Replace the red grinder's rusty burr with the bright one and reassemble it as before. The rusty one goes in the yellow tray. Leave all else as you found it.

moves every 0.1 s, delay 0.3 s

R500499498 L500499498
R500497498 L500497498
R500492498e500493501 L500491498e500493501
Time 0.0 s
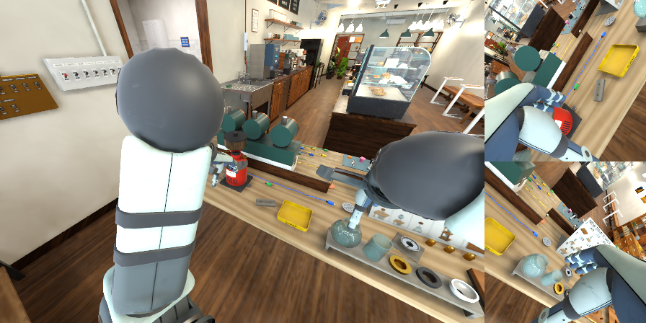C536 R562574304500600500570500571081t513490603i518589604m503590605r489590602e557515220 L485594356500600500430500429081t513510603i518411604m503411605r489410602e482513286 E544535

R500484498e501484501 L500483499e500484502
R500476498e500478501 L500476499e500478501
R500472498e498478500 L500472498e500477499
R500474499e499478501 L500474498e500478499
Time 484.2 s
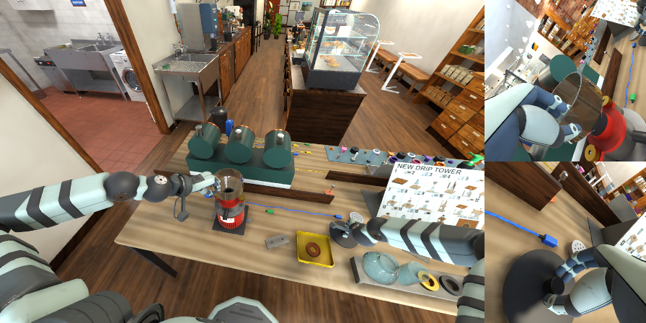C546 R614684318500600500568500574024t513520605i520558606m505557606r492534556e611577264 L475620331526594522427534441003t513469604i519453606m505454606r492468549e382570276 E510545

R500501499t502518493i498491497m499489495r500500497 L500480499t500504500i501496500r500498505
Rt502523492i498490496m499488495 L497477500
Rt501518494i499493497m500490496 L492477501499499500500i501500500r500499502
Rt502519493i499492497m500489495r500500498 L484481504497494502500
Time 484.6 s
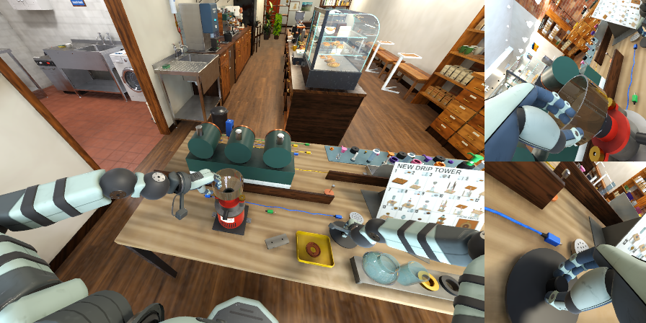C546 R614685318500600500568500574018t513522605i520552606m505554606r492534555e611577265 L475616331527594522427534441018t513476604i519445605m505446605r492468552e382569276 E510545

Rt501517494i499493498m500490496r500500498 L476487507494489505500
Rr500500498 L469491509492486506500
R500499499r500500498 L464493510492486506500
R500495499 L461493511492485506500
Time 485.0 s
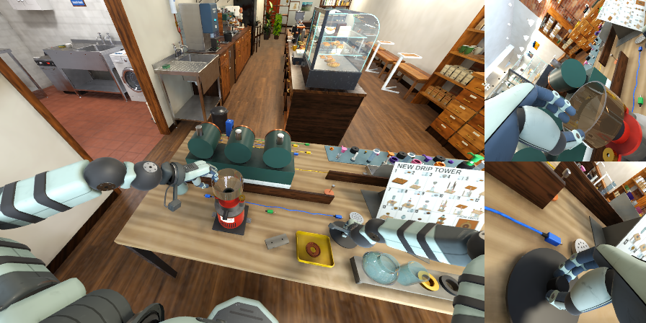C546 R614686318500600500568500574016t513524604i520552605m505553605r492534552e611577265 L472608332525595521428532438020t513477604i520445605m505445605r492466555e381567274 E510545

R500489499r500500498 L461493511492485506500
R499479500 L462493510492485506500
R496471499500499500500 L463493510492485506500
R485462501500497500500t501518494i498492497r500501499 L466493509493487506500
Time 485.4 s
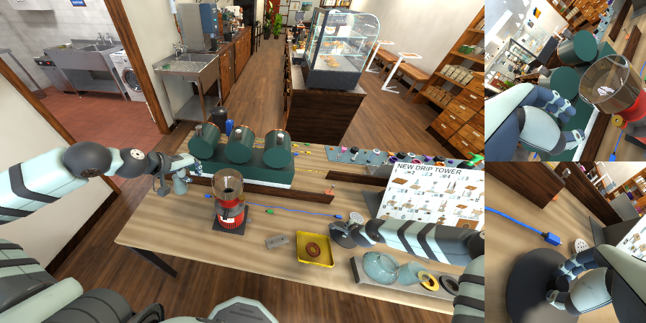C546 R614685317500600500568500574016t513524604i520552605m505553605r492534550e611577265 L457605337513598514441519422020t513477604i520445605m505445605r492466555e380564272 E510545

R473459503500494500500t501520493i498491497m500489495 L472495507494489505500
R462459506500492500500t502523491i498490496m500487494r500501499 L480496505496493503500
R457463506500490500500t502524491i498489496r500501499 L487498503498496502500
R455464506500490500500m499487494e488480509 L494499501499498501500
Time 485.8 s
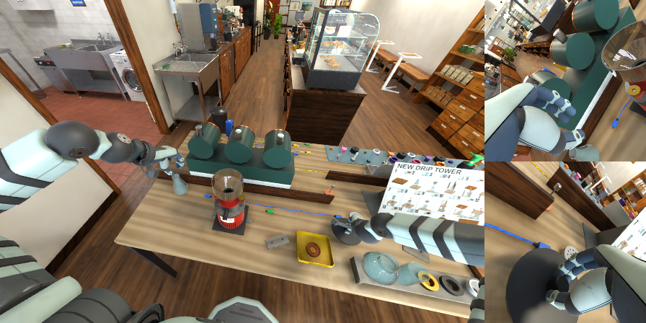C546 R611675318500600500566500575016t513524604i520552605m505553606r492534548e612570261 L442602341504600504457505410020t513477604i520445605m505445605r492466555e381561272 E510545

R455464506500490500500r500501499 L498499500500499501500
R455465506500490500500
R455465506500490500500
R455465506500490500500
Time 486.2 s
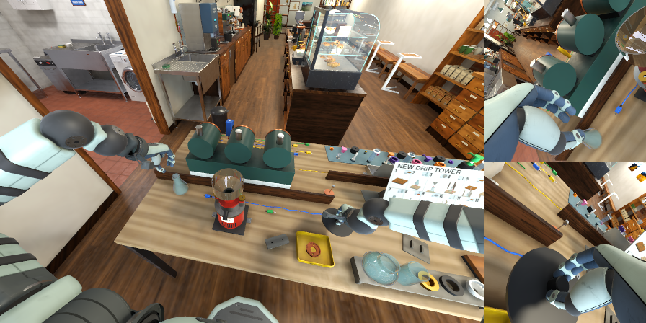C546 R595659321500600500556500583016t513524604i520551605m506553605r492536547e609559263 L436601343500600500464500407020t513477604i520445605m505445605r492466555e382559273 E510545

R455465506499490500500
R455465505499490500500
R456465505500490500500e476479508 L501499498
R456465505500490500500e477481506
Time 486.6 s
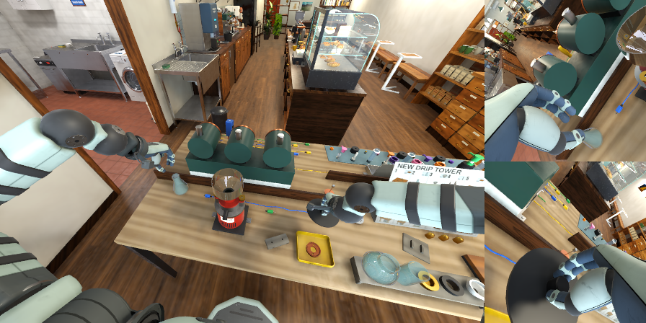C546 R576644325500600500543500590016t513524604i520551605m505553605r492536547e601549268 L435601343500600500464500407020t513477604i520445605m505445605r492466555e382559273 E510545

R456465506500490500500
R456465506500490500500
R455465506500490500500
R456465506500490500500
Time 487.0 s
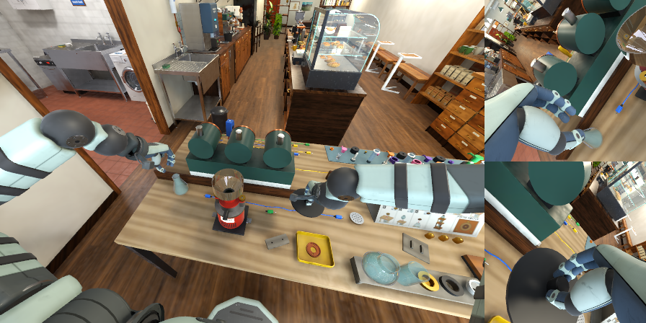C546 R557630328500600500530500595016t513524604i520551605m505553605r492536547e591540271 L436601343500600500464500407020t513477604i520445605m505445605r492466555e382559273 E510545

R455465506500490501500
R454468506500489501500
R452472507500489500500e471493505
R449481507500488500500
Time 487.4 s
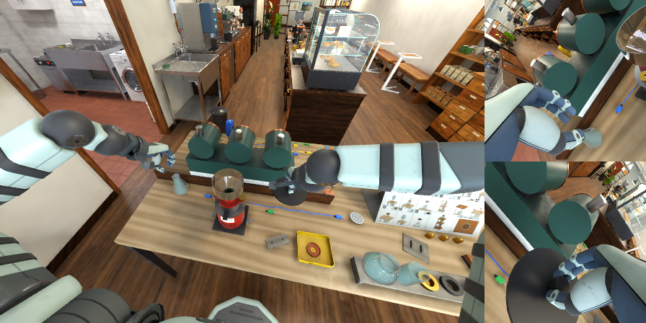C546 R539615331501600500516500599016t513524604i520551605m505553605r492536547e579531272 L436601343500600500464500407020t513477604i520445605m505445605r492466555e382559273 E510545

R446490507500488500500
R444498508500487501500
R445503507500487501500
R451506506501489501500
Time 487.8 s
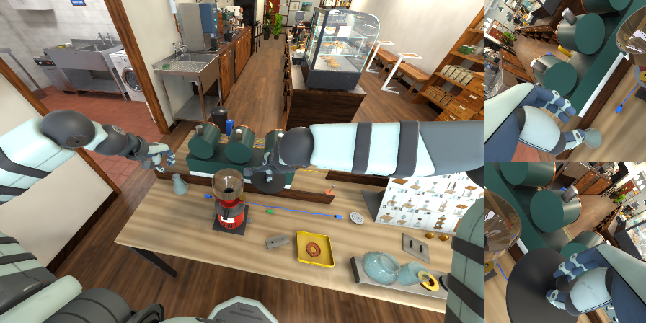C546 R519604335500600500500500600016t513524604i520551605m505553605r492536547e567527274 L436601343500600500464500407020t513477604i520445605m505445605r492466555e382559273 E510545

R460507505501491500500
R472506504500493500500
R483504502500496500500
R493501500
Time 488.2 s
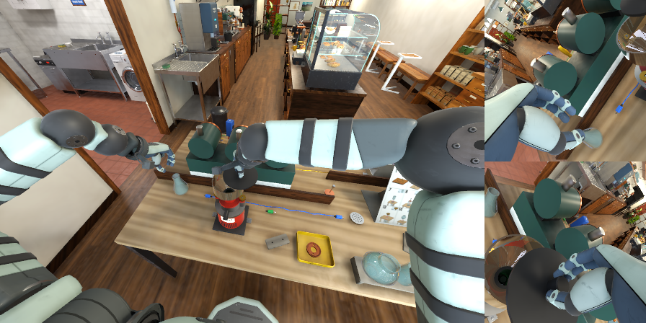C546 R496605339500600500483500598016t513524604i520551605m505553605r492536547e552530278 L436601343500600500464500407020t513477604i520445605m505445605r492466555e383559273 E510545

R499500498
hold
hold
hold
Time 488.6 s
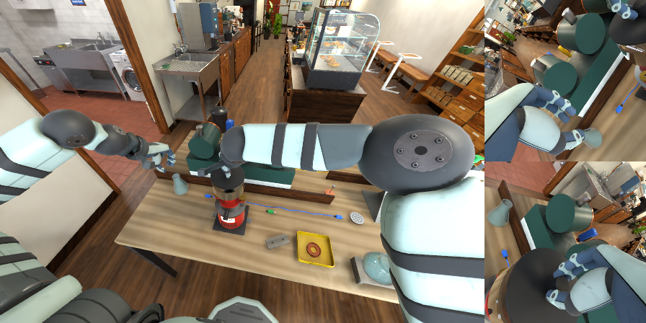C546 R487607341501600500476501597016t513524604i520551605m505553605r492536547e545533280 L436601343500600500464500407020t513477604i520445605m505445605r492466555e383559273 E510545

hold
hold
R502499498
R503499498 L502499498
hold
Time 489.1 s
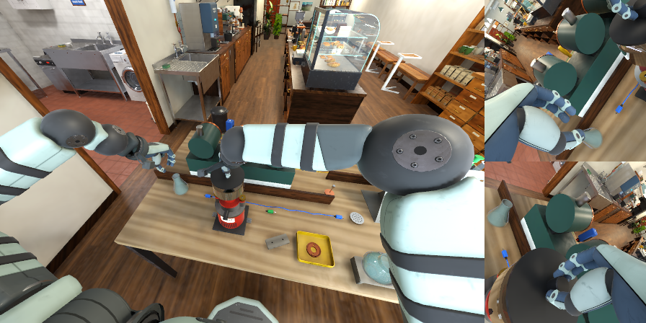C546 R487607341500600500476500597016t513524604i520551605m505553605r492536547e545533280 L436601343500600500464500407020t513477604i520445605m505445605r492466555e383559273 E510545

Rt501524491i498490496
hold
hold
R500502498501500500500
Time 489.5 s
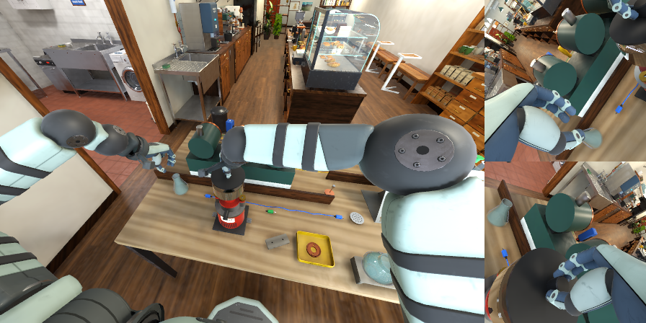C546 R488607341500600500476500597016t513524604i520551605m505553605r492536547e546533280 L436601343500600500464500407020t513477604i520445605m505445605r492466555e383559273 E510545

R500505498
R500508498502500499500
R500508499e497507505
R500507499
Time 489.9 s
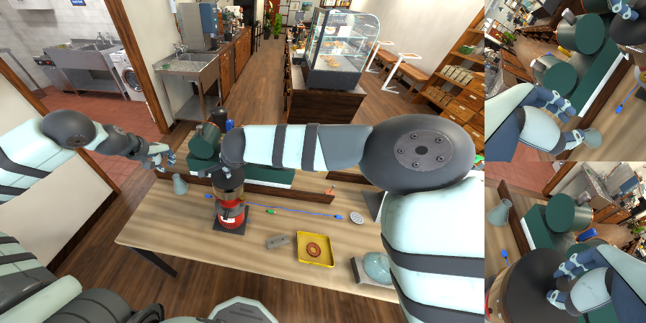C546 R487608341500600500476500597016t512524604i520551605m505553605r492536547e546533280 L436601343500600500464500407020t513477604i520445605m505445605r492466555e383559273 E510545

R500504499
R500503499
R500502498
hold
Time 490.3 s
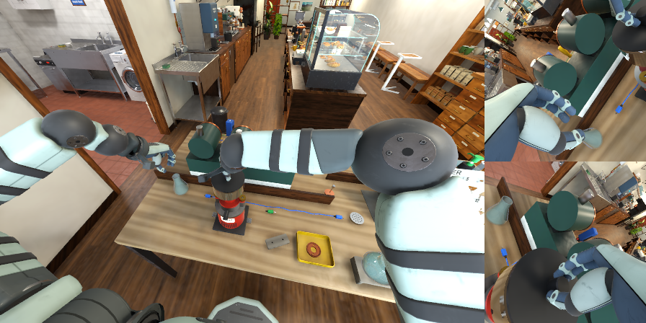C546 R487611341501600502476499597016t512524604i520551605m505553605r492536547e545535281 L436601343500600500464500407020t513477604i520445605m505445605r492466555e383559273 E510545

R501501498
R502502498
R502503498
R501502499
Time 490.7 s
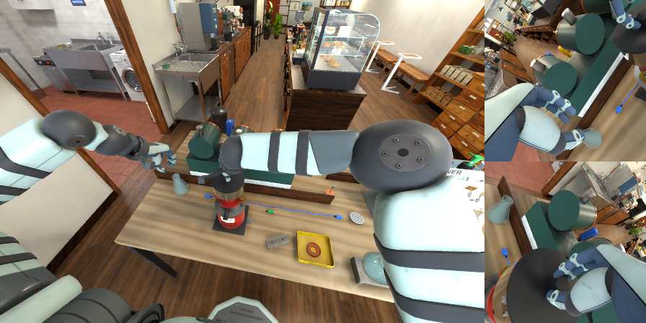C546 R487612341501600502476499597016t512524604i520551605m505553605r492536547e544535282 L436601343500600500464500407020t513477604i520445605m505445605r492466555e383559273 E510545

hold
R501500498
hold
hold
hold
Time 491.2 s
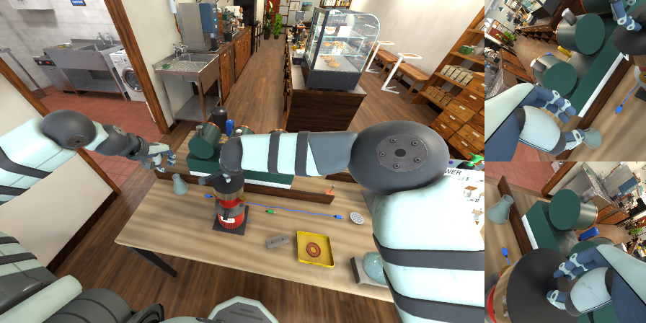C546 R487613341501600502476498597016t512524604i520551605m505553605r492536547e544536282 L436601343500600500464500407020t513477604i520445605m505445605r492466555e383559273 E510545

Rt501512496i499495498m500493497
Rt499500500i500499500m500499500
R501499499t500499500i500501500m500501500
hold
Rt501500500i500501500m500501500
Ri500501500m500501500
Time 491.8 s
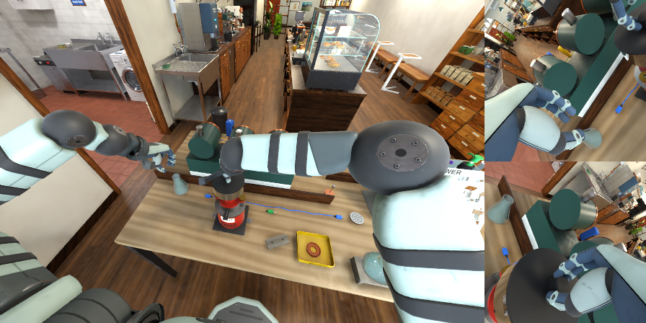C546 R487613341501600502476499597018t512522604i520552605m505554606r492536547e545536282 L436601343500600500464500407020t513477604i520445605m505445605r492466555e383559273 E510545

Rt500496500i500505500m500505500
Rt500492500i500510500m500509499r500499504
Rt500492500i500510500m500509499r500497505
Rt500495500m500505500r500498506
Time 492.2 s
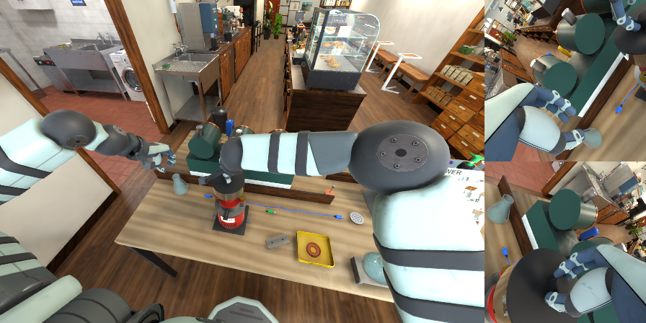C546 R487613341501600502476499597021t512521604i520554605m505556606r492536547e544536282 L436601343500600500464500407020t513477604i520445605m505445605r492466555e383559273 E510545

Rr500499505
hold
Rr500500502
Rt501500500
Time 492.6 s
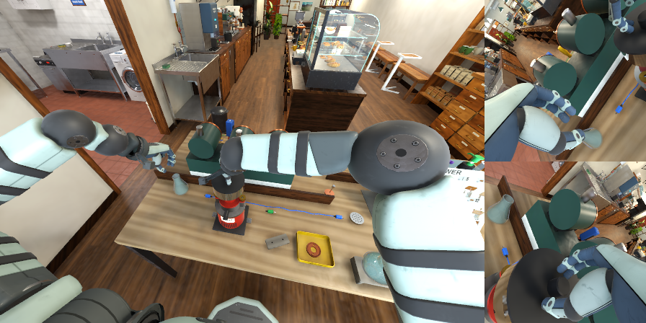C546 R487613341501600502476499597038t512514604i520564605m505565605r492534552e544536282 L436601343500600500464500407020t513477604i520445605m505445605r492466555e383559273 E510545

R501497498r500500501
R501492498
R501486498
R501483499
R505483497
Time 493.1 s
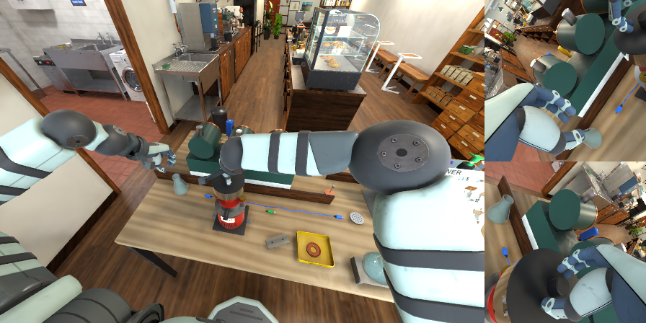C546 R487612341501600502476499597039t513513604i520564605m505565605r492534555e545536282 L436601343500600500464500407020t513477604i520445605m505445605r492466555e383559273 E510545

R514483495500502500500
R527487490500504500500
R541492486500506500500
R551496482500508501500
